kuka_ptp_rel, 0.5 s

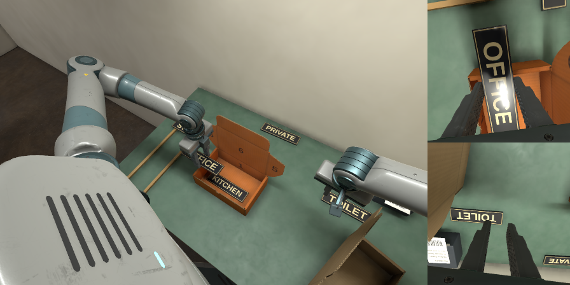R joints 103 23 -115 118 77 -66 89, 558 -59 222, 23 4 -97, -15 99 0, 26. L joints 74 74 -100 135 68 -76 -13, 385 367 126, 0 0 -100, 98 21 0, 49. Torso joints 813. Base. Camera 143 -93 946, 32 48 -81, 75 -66 -9

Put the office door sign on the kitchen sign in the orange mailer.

R: PTP_REL {A1 0.03, A2 -0.14, A3 0.02, A4 0.17, A5 -0.10, A6 -0.12, A7 0.32}
L: PTP_REL {A1 -1.29, A2 -13.29, A3 0.20, A4 -1.84, A5 -1.88, A6 -2.92, A7 11.00}
L: GRIP(39.1)
